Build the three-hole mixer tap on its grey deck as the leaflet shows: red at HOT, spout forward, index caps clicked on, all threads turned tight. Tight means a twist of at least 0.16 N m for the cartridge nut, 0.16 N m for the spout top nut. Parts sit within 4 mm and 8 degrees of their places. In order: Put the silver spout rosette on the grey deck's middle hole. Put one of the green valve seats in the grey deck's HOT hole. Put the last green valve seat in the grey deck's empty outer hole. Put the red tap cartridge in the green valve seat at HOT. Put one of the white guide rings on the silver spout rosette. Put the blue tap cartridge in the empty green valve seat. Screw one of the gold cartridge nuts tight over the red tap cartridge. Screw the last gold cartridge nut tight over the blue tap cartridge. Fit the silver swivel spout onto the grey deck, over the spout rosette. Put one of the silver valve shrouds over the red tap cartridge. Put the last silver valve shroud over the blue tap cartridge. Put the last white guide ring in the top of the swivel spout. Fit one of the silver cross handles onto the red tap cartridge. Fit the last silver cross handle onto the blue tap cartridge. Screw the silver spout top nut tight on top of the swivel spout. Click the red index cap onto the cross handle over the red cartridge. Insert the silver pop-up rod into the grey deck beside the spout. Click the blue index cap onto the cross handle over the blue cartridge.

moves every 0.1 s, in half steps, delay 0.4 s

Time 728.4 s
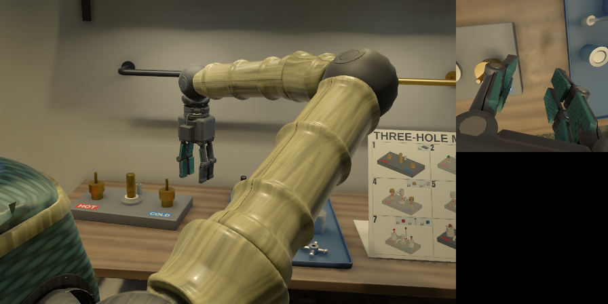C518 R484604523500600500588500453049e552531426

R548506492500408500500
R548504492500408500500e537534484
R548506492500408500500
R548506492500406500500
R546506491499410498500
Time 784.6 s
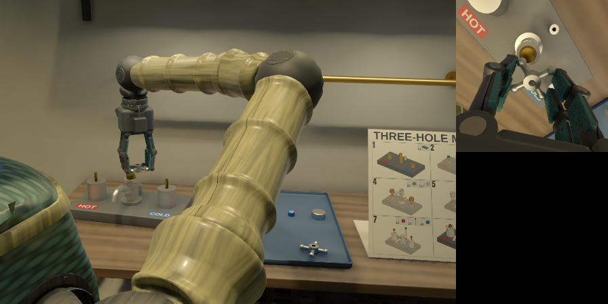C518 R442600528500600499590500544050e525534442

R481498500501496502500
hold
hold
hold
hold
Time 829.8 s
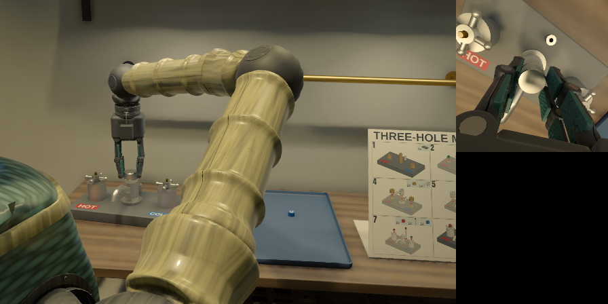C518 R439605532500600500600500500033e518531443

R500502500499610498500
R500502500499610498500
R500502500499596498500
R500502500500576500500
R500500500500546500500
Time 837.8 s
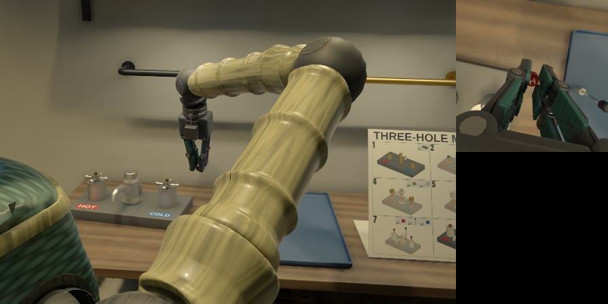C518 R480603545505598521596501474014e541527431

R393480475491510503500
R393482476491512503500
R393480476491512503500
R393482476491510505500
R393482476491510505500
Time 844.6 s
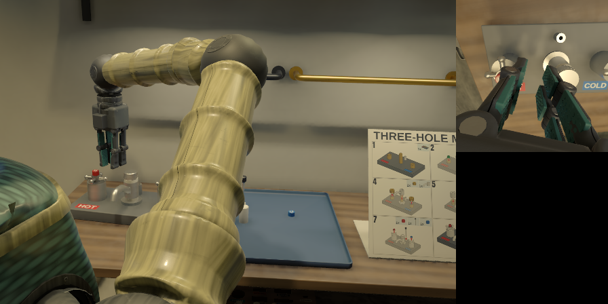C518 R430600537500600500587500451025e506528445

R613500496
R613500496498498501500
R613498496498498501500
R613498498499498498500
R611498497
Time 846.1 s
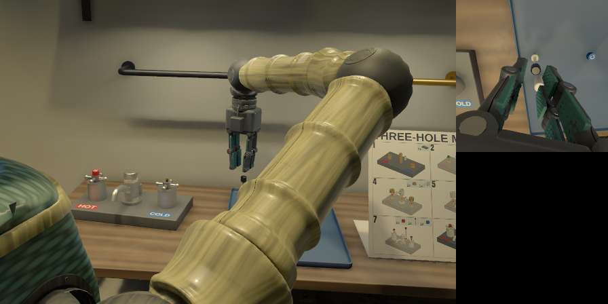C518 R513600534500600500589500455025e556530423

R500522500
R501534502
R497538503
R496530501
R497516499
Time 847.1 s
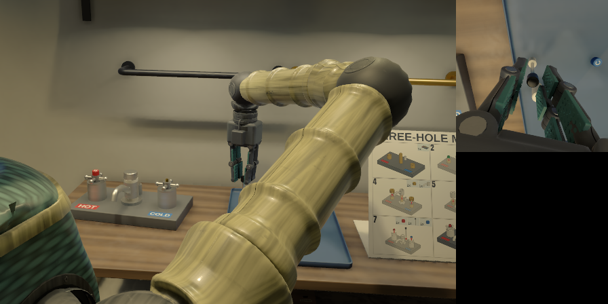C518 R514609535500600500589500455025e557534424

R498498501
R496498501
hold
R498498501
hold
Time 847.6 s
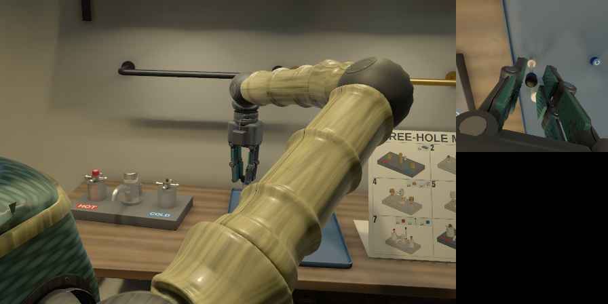C518 R514609534500600500590500455025e557534424

hold
hold
hold
R500498500500500500476
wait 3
R500498500
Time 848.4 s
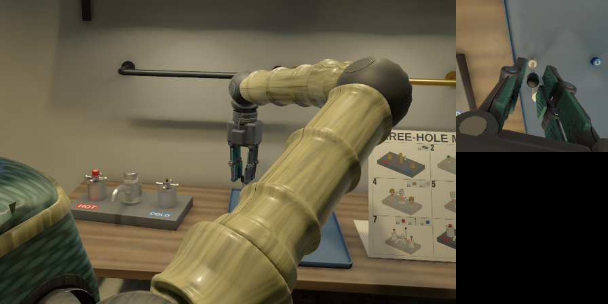C518 R514608535500600500590500455025e557534424

R499488498
R499472498
R497452499
R492438501
R473434502
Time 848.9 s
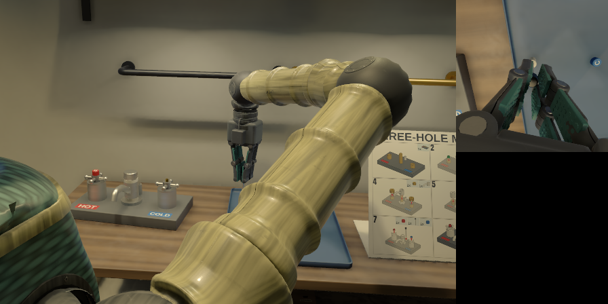C518 R514608535500600500590500455011e557534424

R453440503
R430454504500500500500
R416468507
R408480507
R401490506
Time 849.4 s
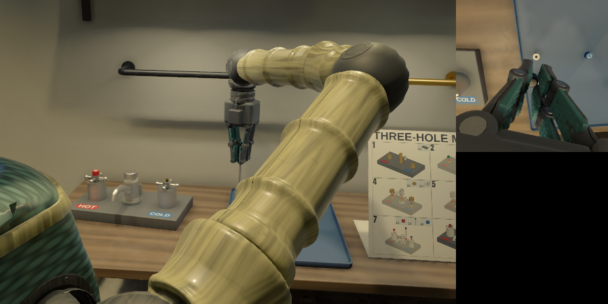C518 R510594535500600500589500455011e554528423

R397498507
R392502506
R391504507
R391504507
R391502507
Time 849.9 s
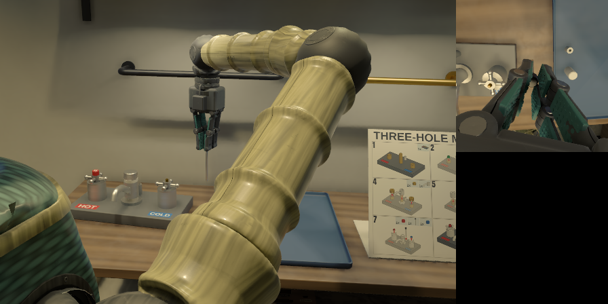C518 R486587537500600500589500455011e542523429

R395502507
R403502505
R413502506
R435502502
R461502502
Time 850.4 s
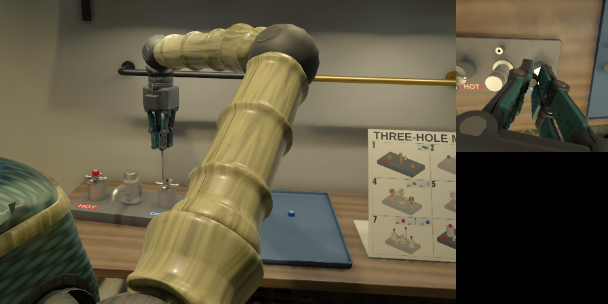C518 R456588539500600500589500455011e523523438

R484500501
hold
hold
hold
hold
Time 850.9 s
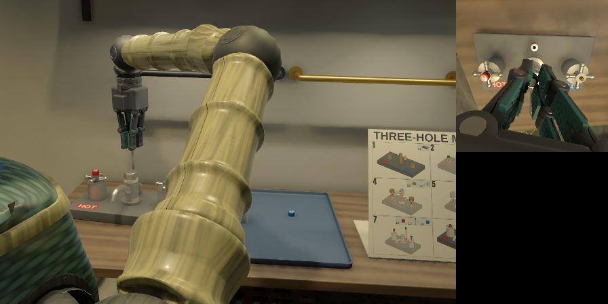C518 R439589540500600500589500455011e509524443

R504500499
R506500498
hold
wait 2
R503504509
R507510521
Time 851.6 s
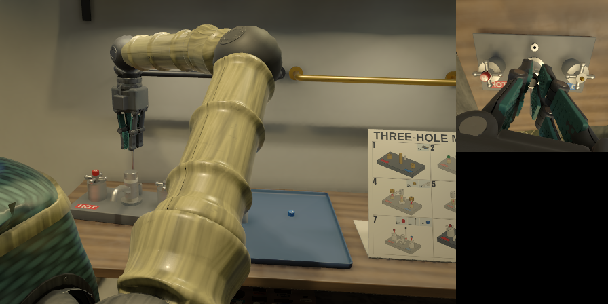C518 R439589540500600500589500455011e509524442

R509520527
R508526525
R507522515
R504514505
R500510500
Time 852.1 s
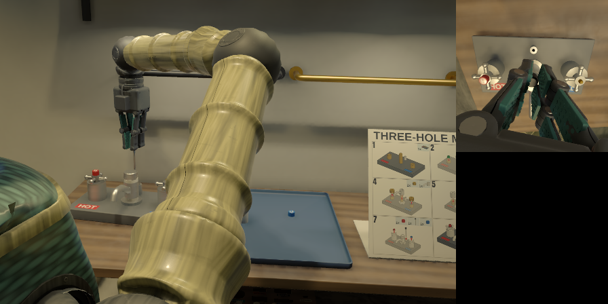C518 R440590542500600500589500455011e508526443

R499510498
hold
hold
hold
hold
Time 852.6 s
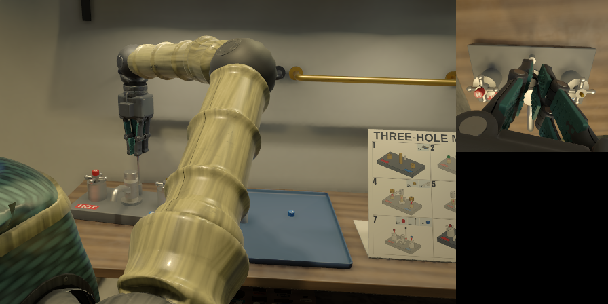C518 R442595545500600500589500455011e507529445

R498500501
hold
R497500499
hold
hold
hold
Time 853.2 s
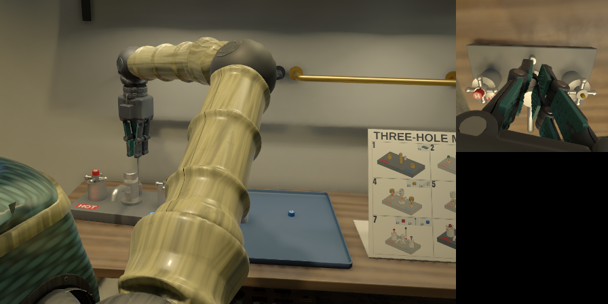C518 R441596545500600500589500455011e507530446

hold
R498506501
R498516501
R500524500
R500526500
R499520498
R499512498
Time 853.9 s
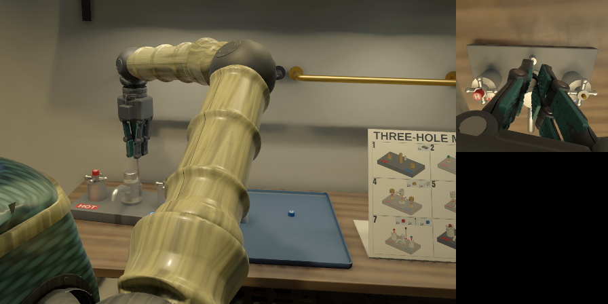C518 R441597545500600500589500455011e507530446

hold
R500504500
hold
hold
R500502500
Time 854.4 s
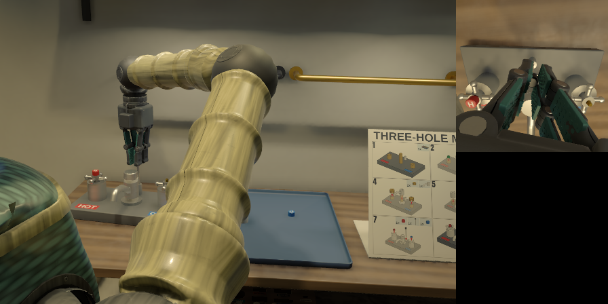C518 R441602545500600500589500455011e508532446

R500500500500500500512
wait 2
R500498500
R500496500
R500486500
R504476499
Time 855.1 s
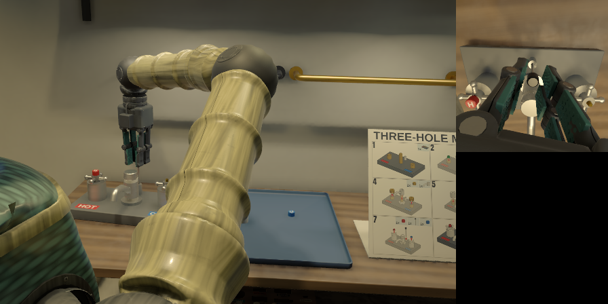C518 R441602545500600500590500455023e508532446

R524466496500494500500
R550466492500488500500
R574486488500482500500
R588510486500478500500
R596524485498476501500
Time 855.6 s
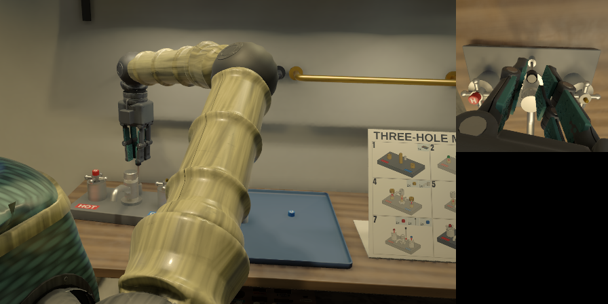C518 R442598545500600500590500456023e508531446

R600528484498476501500
R600530484500476500500
R600528484500478500500
R602528483500478500500
R600528484500476500503
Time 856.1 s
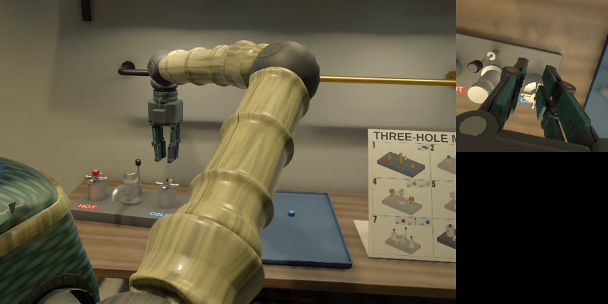C518 R464598542500600500596500474023e525530440

R598528484499476498500
R601528486499476498500
R600530484500476500500
R600528484498476501500
R600528484499476498500
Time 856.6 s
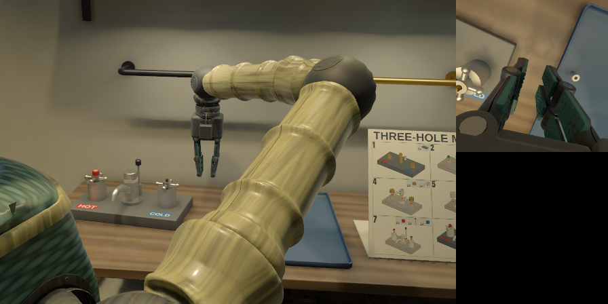C518 R492606537500600501600500496026e546534432

R598528484499478498500
R598528484500478500500
R599528486500476500500
R590526487500478500500
R578522487500482500500
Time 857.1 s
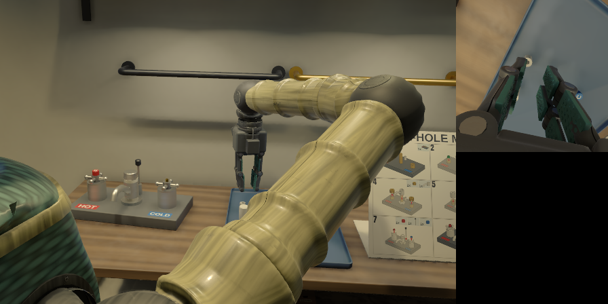C518 R519615533500600500598500518026e562540423

R556514490499486498500
R536508494499492498500
R514504497
hold
hold
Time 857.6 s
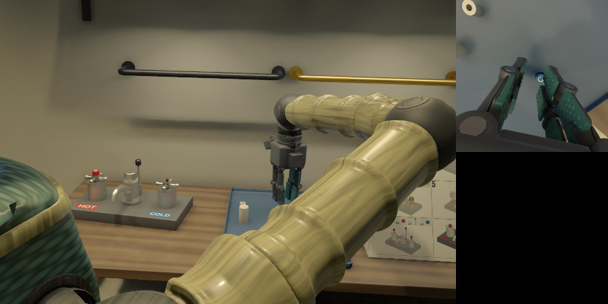C518 R544622529499600500593501537026e574547415

R498498501
hold
hold
R498498501
R497498503500498500500
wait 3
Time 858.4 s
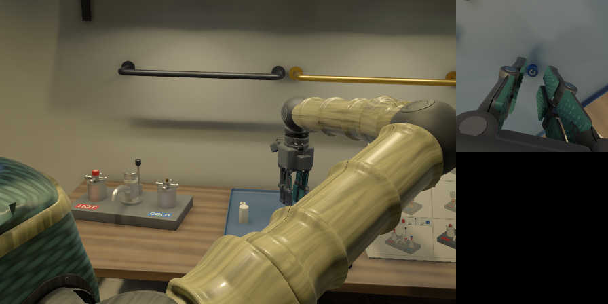C518 R547622528500600500592500539026e575548413

R499510498
R501520497
R502530499
R500532500
R498524501
R498512501
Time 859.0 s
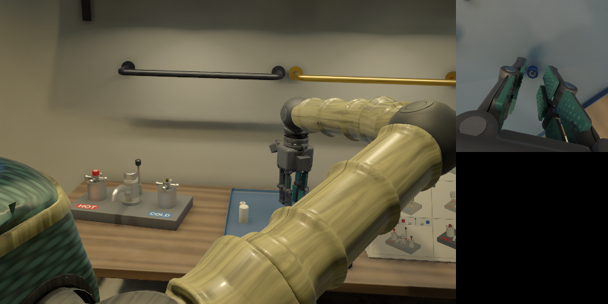C518 R546624529500600500592500540026e575548414

hold
hold
hold
R499500498500500500474
hold
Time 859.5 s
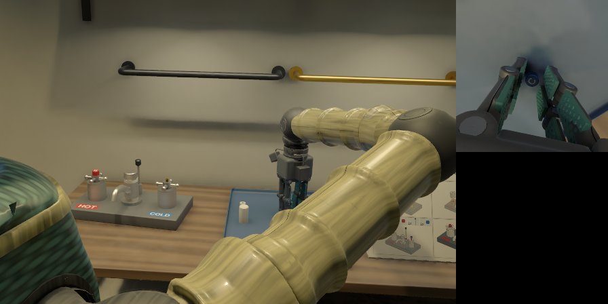C518 R547630529500600500592500540026e576551415

R500498500
hold
R498492501
R497482499500502500500
R487466500500508500500
R470452499500518500500
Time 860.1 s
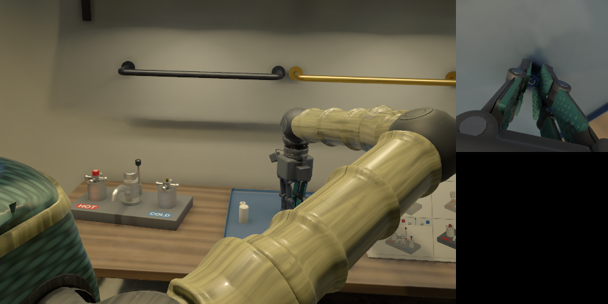C518 R547630529500600500592500540014e576551414

R449448498500530500500
R430452498500540500500
R415462499500550500500
R405470498500556500500
R398476498500560500500
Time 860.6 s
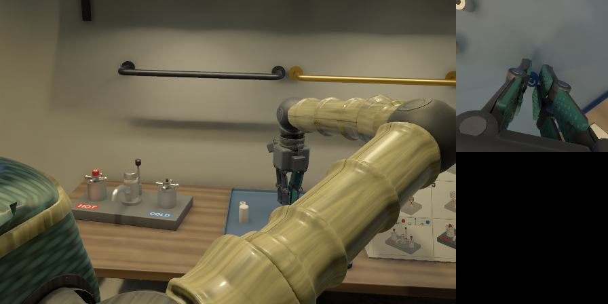C518 R542622529500600500595500531014e575547414

R398476498500562500500
R400478497498560501500
R398478496499560503500
R398478498500562500500
R398476498500562500500
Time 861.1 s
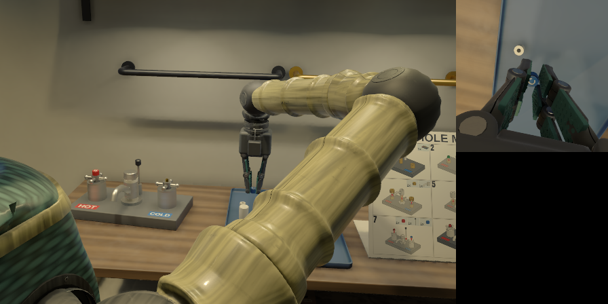C518 R518613528500600500598500481014e565537418

R396476497500562500500
R399478495500562500500
R402478497500560500500
R400476497501560502500
R403478499501558502500
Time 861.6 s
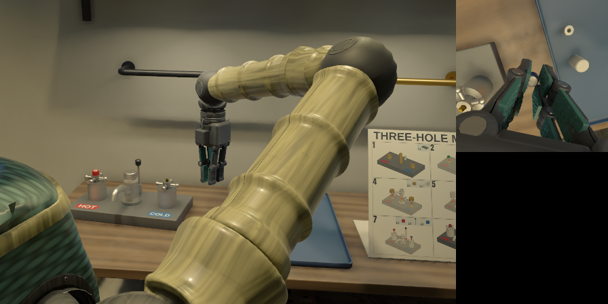C518 R490607528500600500572500430014e550527425

R413480497500554500500
R432484499500542500500
R456490500500528500500
R477494499500516500500
R489498499
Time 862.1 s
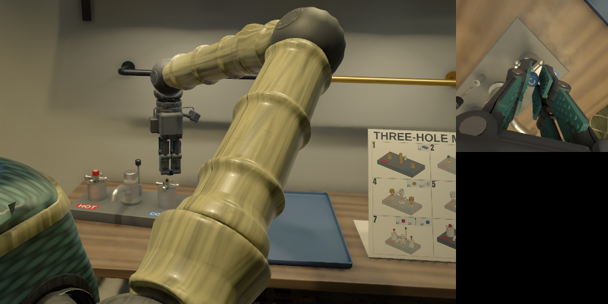C518 R463601527500600500523500403014e531516430

hold
hold
hold
hold
R501500497
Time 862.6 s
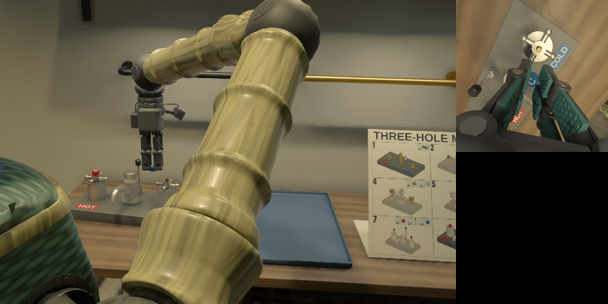C518 R454599527500600500505500400014e522513432

hold
R502500499
hold
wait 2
R513502500
R528508501
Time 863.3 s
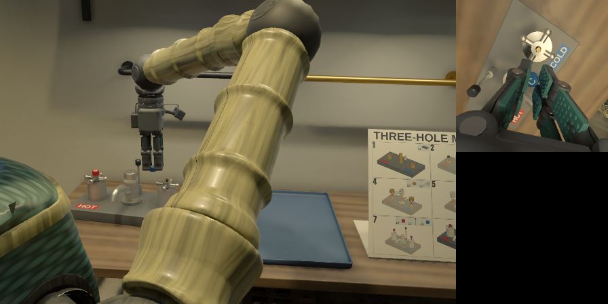C518 R455599527500600500505500400014e522513432

R540516501
R543522503
R528520501
R507514502
R498512501
R499510498
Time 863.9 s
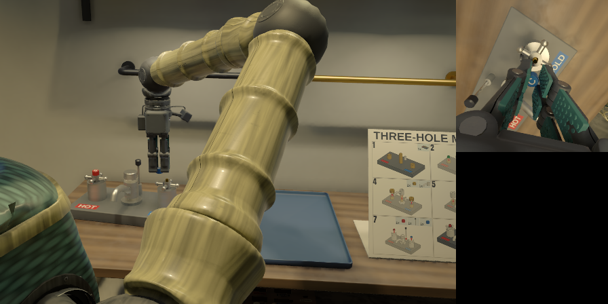C518 R460601527500600500505500400014e525514431

R502506499
hold
hold
R499504498
R499510498
